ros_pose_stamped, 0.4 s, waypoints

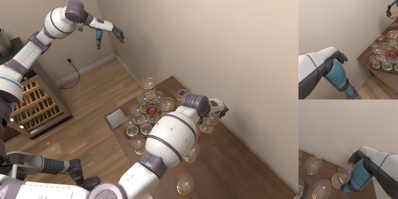R 976 -131 270, 0 -1 -100, 99 13 0, 78, tips 22 9 153, 30 108 155, 5 107 155. L 620 445 406, 0 0 -100, -100 0 0, 119, tips 21 13 152, 30 -130 154, 6 -130 154. Camera 644 -530 1123, 8 58 -81, 95 -29 -11
right_pose: {position: {x: 0.9764, y: -0.1306, z: 0.2697}, orientation: {x: 0.659, y: 0.752, z: -0.003, w: 0.003}}
right_gripper: {position: 0.0782}
right_thumb: {thumb_x: 0.0218, thumb_y: 0.0087, thumb_z: 0.1533}
right_index: {index_x: 0.0298, index_y: 0.1076, index_z: 0.1546}
right_middle: {middle_x: 0.0053, middle_y: 0.1069, middle_z: 0.1545}
left_pose: {position: {x: 0.6201, y: 0.4450, z: 0.4056}, orientation: {x: -0.707, y: 0.707, z: 0.001, w: 0.000}}
left_gripper: {position: 0.1190}
left_thumb: {thumb_x: 0.0214, thumb_y: 0.0135, thumb_z: 0.1519}
left_index: {index_x: 0.0299, index_y: -0.1296, index_z: 0.1536}
left_middle: {middle_x: 0.0058, middle_y: -0.1301, middle_z: 0.1545}

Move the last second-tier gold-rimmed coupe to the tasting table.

right_pose: {position: {x: 1.0038, y: -0.1575, z: 0.1504}, orientation: {x: 0.633, y: 0.774, z: 0.000, w: 0.004}}
right_gripper: {position: 0.0632}
right_thumb: {thumb_x: 0.0216, thumb_y: 0.0204, thumb_z: 0.1533}
right_index: {index_x: 0.0295, index_y: 0.0991, index_z: 0.1546}
right_middle: {middle_x: 0.0054, middle_y: 0.1028, middle_z: 0.1542}
left_pose: {position: {x: 0.6200, y: 0.4452, z: 0.4055}, orientation: {x: -0.707, y: 0.707, z: 0.001, w: 0.000}}
